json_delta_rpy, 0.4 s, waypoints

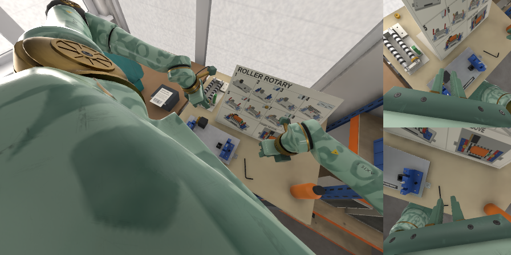R 394 -15 135, 4 6 -100, 78 -62 0, 18. L 350 289 194, 41 -28 -87, -57 -82 0, 17. Base. Head 50 62. Camera 66 50 663, 30 36 -88, 77 -64 0

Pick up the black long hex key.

{"right": {"position": {"x": -21.4, "y": 14.1, "z": -101.1}, "rotation": {"roll": -4.2, "pitch": 1.6, "yaw": -8.0}}, "left": {"position": {"x": 1.3, "y": -1.3, "z": 1.4}, "rotation": {"roll": 0.0, "pitch": -0.1, "yaw": 0.3}}, "base": {"forward": 0.0, "left": 0.1, "turn_left": 0.0}}
